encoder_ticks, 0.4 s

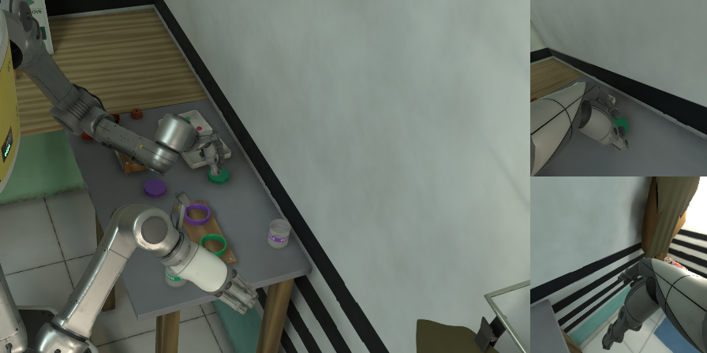R joints 17 37 -26 136 9 -97 94, 570 -241 1014, 32 39 -86, 77 -64 0, 104, tips 9 -10 133, 25 112 135, 7 113 135, -11 113 131. L joints 15 24 -38 111 -16 -105 125, 578 263 862, 44 -10 -89, -18 -98 2, 7, tips 17 -34 123, 18 -67 124, 7 -47 80, -11 -43 71. Torso joints 788. Camera 454 -1177 2162, 12 73 -67, 99 -6 12
2241,2469,1752,3594,2150,947,3121,104,9,-10,133,25,112,135,7,113,135,-11,113,131,2215,2320,1621,3307,1863,850,3467,7,17,-34,123,18,-67,124,7,-47,80,-11,-43,71,788

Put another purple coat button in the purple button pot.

2242,2469,1752,3594,2150,945,3122,104,9,-10,133,25,112,135,7,113,135,-11,113,131,2119,2379,1689,3384,1876,809,3468,6,17,-33,123,18,-66,124,6,-47,80,-11,-43,71,788
